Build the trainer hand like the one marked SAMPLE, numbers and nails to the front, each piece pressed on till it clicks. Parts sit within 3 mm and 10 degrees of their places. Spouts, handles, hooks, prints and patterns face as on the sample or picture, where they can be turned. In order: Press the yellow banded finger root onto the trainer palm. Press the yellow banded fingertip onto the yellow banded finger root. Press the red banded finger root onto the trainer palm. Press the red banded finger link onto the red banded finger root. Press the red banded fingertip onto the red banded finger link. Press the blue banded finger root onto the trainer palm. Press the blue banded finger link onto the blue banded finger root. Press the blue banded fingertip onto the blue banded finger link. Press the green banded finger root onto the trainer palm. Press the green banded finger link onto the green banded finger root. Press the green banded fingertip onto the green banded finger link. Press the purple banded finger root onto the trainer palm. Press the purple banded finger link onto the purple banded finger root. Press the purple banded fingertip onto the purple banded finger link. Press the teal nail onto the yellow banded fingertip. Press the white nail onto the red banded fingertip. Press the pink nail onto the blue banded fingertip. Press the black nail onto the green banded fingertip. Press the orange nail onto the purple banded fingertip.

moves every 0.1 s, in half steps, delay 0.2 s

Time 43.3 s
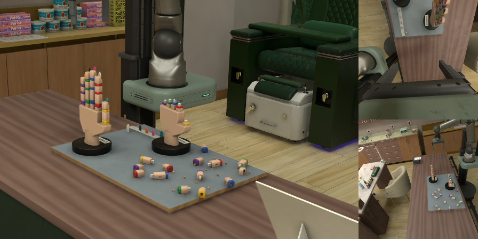C518 R431576728500600500428500431110e485511800

hold
B503500500
B513500500
B525500500
B537500500
B547500500
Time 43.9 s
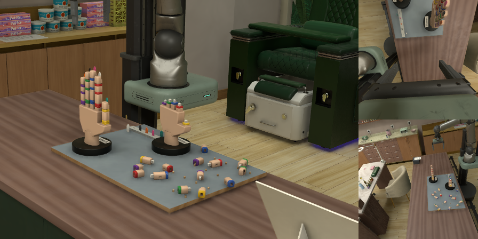C518 R433575726500600500428500431110e487511799

B554500500
B559500500
B562499500
B562499500
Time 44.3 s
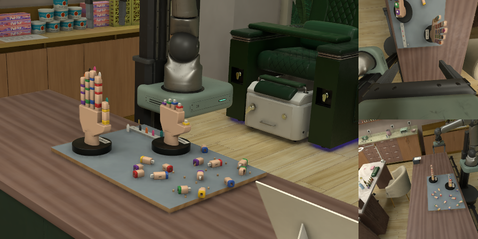C518 R448576710500600500428500431110e501511785

B559500500
B554500499
B547500499
B537500500
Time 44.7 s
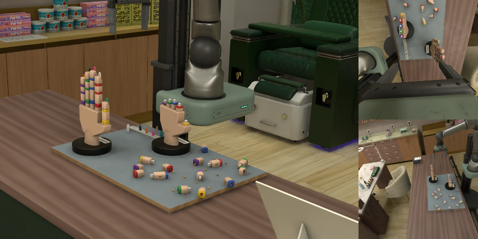C518 R467576690500600500428500431110e520511764

B526500500
B514500500
hold
hold
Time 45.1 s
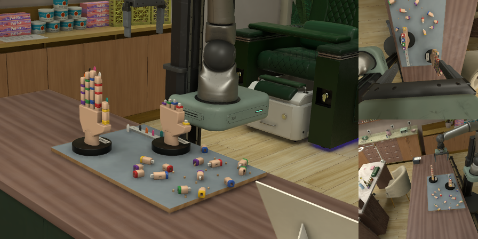C518 R478576679500600500428500431110e532511752

hold
hold
hold
hold
R500506500
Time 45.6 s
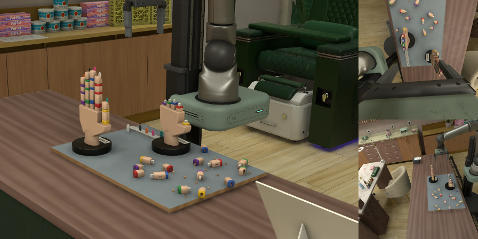C518 R477576679500600500428500431110e532511751

R500516500e500516500
R500528500e500532500
R500538500e500540500
R500548500e500540500
R500550500e500540500
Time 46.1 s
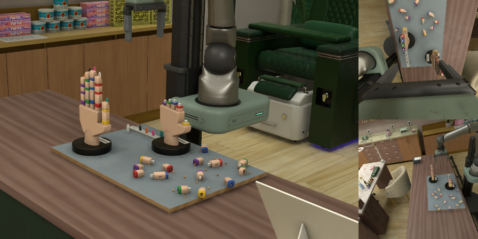C518 R478579679500600500428500431110e532515751

R500542500e500540500
R500538500e500540500
R500538500e500540500
R500540500e500540500
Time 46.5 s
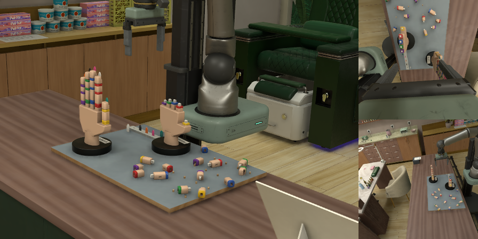C518 R478590679500600500428500431110e532524751

R500542500e500540500
R500538500e500540500
R500540500e500540500
R500540500e500540500
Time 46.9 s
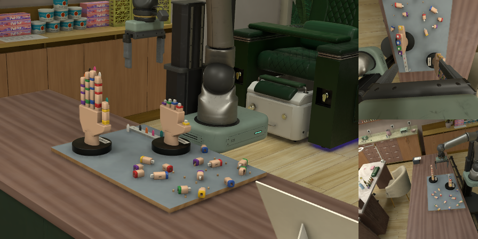C518 R478599679500600500428500431110e532533751

R500540500e500540500
R500538500e500540500
R500538500e500540500
R500538500e500540500
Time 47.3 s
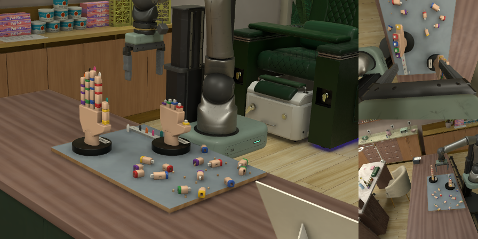C518 R478608679500600500428500431110e532542751

R500532500e500540500
R500522500e500536500
R500510500
hold
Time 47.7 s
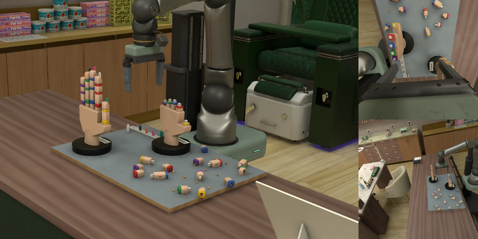C518 R478616679500600500428500431110e532551751

hold
hold
hold
R504504488504498508460
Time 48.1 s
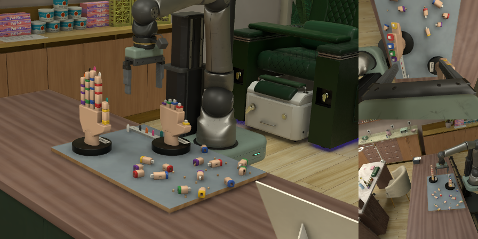C518 R478617679500600500428500431110e532553751

R508510473509494514460
R511526463513490520460
R509538459515490526460
R511546458517490528470
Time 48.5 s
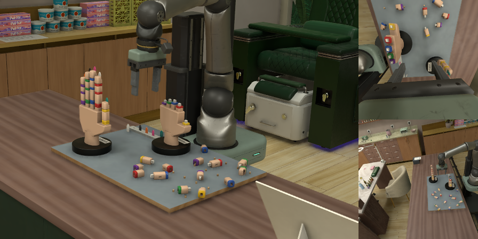C518 R479619676493600505430498429069e533554749

R511550458518488529500
R510552460521488529500
R510554460521490529500
R508554463519490527500
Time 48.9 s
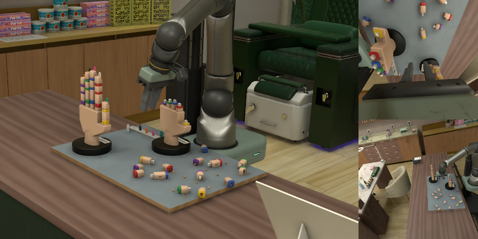C518 R481629666471594516437494422026e534556739

R508556466519488527500
R507558468522490527500
R506558472522492527500
R503560480522492524500
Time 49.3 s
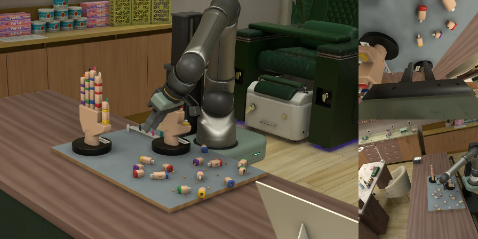C518 R483642658450582528445495416026e538561724

R502556487520492523500
R500546493514494515500
R501532498507498508500
R500518500
